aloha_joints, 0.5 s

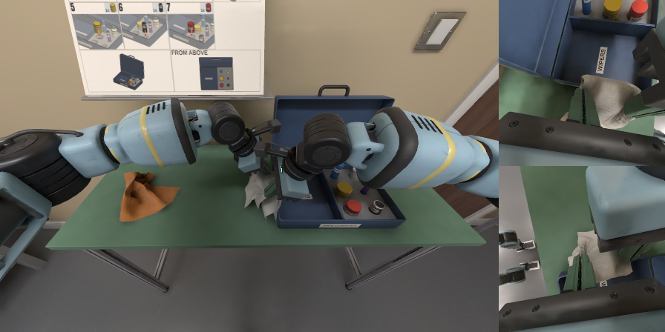R joints 120 36 -87 115 83 -70 -13, 487 -53 102, 18 36 -92, 98 2 20, 2. L joints 119 19 -88 89 88 -59 -23, 569 -52 102, 17 -50 -85, -98 -1 -20, 2. Torso joints 343. Base. Head 0 44. Camera 218 0 458, 72 0 -69, 0 -100 0
[2.081, 0.325, -1.535, 1.550, 1.542, -1.037, -0.397, 0.02, 2.090, 0.625, -1.510, 2.008, 1.450, -1.227, -0.223, 0.02, 0.343, 0.000, 0.000, 0.000, 0.002, 0.768]

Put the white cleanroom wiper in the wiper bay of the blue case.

[2.048, 0.032, -1.567, 1.280, 1.490, -0.992, -0.366, 0.03, 2.036, 0.911, -1.524, 2.073, 1.491, -1.171, -0.458, 0.03, 0.343, 0.000, 0.000, 0.000, 0.001, 0.767]
